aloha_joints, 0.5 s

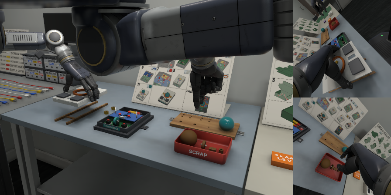R joints 97 100 -87 133 74 -57 45, 370 -293 154, 0 0 -100, 100 0 0, 12, tips 15 28 124, 15 66 126, 6 44 74, -10 40 66, -21 39 59. L joints 69 82 -94 107 112 -67 -58, 381 183 87, 0 0 -100, -2 100 0, 96, tips 15 23 117, 21 -116 119, 4 -114 121, -12 -115 117, -28 -105 102. Torso joints 518. Base. Camera -270 -466 382, 83 45 -32, 48 -88 0
[1.206, 1.431, -1.634, 1.861, 1.948, -1.167, -1.013, 1.00, 0.015, 0.023, 0.117, 0.021, -0.116, 0.119, 0.004, -0.114, 0.121, -0.012, -0.115, 0.117, -0.028, -0.105, 0.102, 1.686, 1.739, -1.523, 2.323, 1.288, -0.991, 0.787, 0.13, 0.015, 0.028, 0.124, 0.015, 0.066, 0.126, 0.006, 0.044, 0.074, -0.010, 0.040, 0.066, -0.021, 0.039, 0.059, 0.518, 0.000, 0.000, 0.000]

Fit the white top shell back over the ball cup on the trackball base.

[0.836, 1.493, -1.619, 1.844, 1.868, -1.009, -0.669, 1.00, 0.013, 0.022, 0.117, 0.021, -0.110, 0.121, 0.004, -0.112, 0.122, -0.012, -0.112, 0.118, -0.028, -0.106, 0.102, 1.689, 1.744, -1.512, 2.323, 1.301, -0.994, 0.783, 0.13, 0.015, 0.027, 0.124, 0.015, 0.066, 0.126, 0.006, 0.043, 0.074, -0.010, 0.040, 0.066, -0.021, 0.039, 0.059, 0.516, 0.000, 0.000, 0.000]
